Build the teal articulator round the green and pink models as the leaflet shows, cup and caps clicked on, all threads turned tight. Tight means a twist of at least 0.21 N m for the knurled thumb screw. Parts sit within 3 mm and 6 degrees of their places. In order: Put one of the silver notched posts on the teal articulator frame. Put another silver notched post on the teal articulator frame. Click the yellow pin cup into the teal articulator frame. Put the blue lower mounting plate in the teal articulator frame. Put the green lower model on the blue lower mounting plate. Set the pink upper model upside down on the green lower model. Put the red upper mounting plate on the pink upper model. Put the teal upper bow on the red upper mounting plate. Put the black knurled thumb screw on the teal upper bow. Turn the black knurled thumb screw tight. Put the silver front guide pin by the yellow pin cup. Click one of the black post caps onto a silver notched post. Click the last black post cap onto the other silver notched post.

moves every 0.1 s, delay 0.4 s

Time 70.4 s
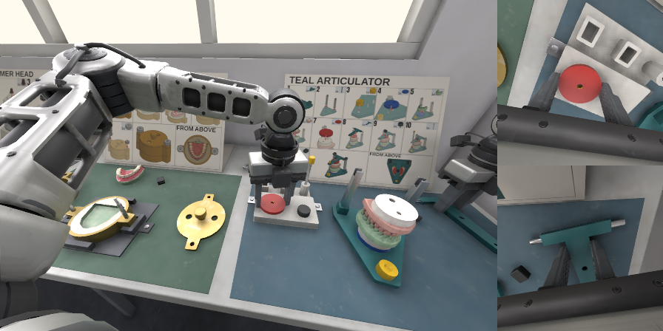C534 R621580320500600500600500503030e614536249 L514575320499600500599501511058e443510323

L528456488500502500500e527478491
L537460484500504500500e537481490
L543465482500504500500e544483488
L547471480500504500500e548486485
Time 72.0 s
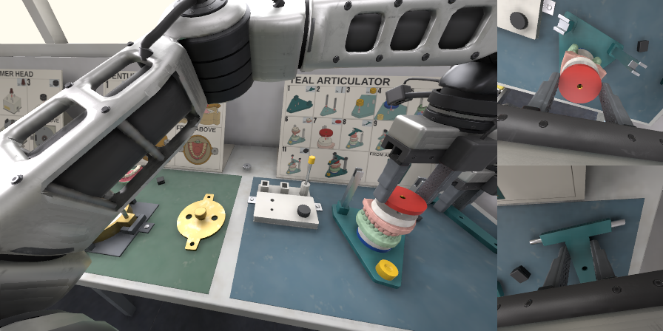C534 R621580320500600500600500503030e614536249 L563550299500600500600500496058e491500306

L500504501498500500500
L500505501
L500506500
L500506500
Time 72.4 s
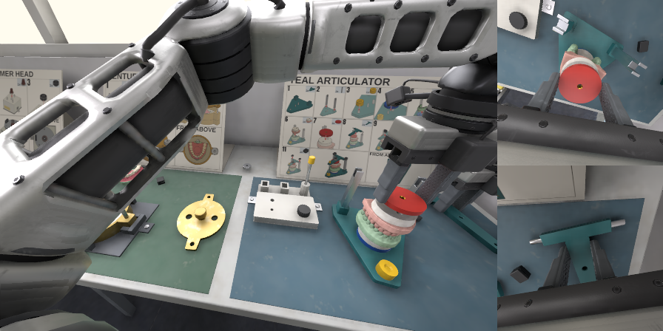C534 R621580320500600500600500503030e614536249 L563551299500600500600500496058e491500306

L500505500
L500503500
L500502500500499500500
hold
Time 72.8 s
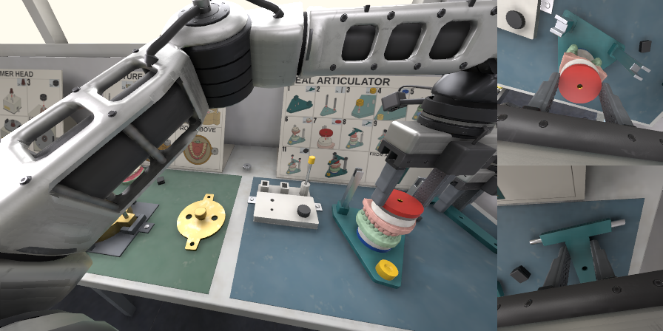C534 R621580320500600500600500503030e614536249 L563553300500600498600500496058e491502307

hold
L500500500
hold
hold
